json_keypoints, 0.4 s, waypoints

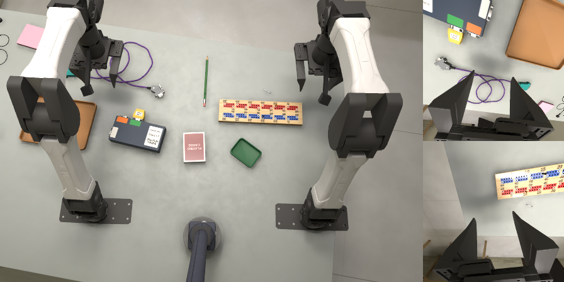R 398 -297 116, 0 -3 -100, -5 100 -3, 75. L 400 298 107, -7 5 -100, 6 100 5, 75. Camera -12 -29 948, 29 1 -96, 3 -100 0
{"right": {"points": [398.4, -293.8, 235.7, 400.0, -344.4, 117.0, 395.7, -249.6, 114.5]}, "left": {"points": [407.8, 292.1, 226.6, 402.8, 345.7, 109.3, 397.0, 251.0, 104.7]}}

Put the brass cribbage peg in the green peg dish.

{"right": {"points": [395.5, -284.3, 229.0, 397.9, -328.2, 110.1, 394.5, -246.3, 108.0]}}
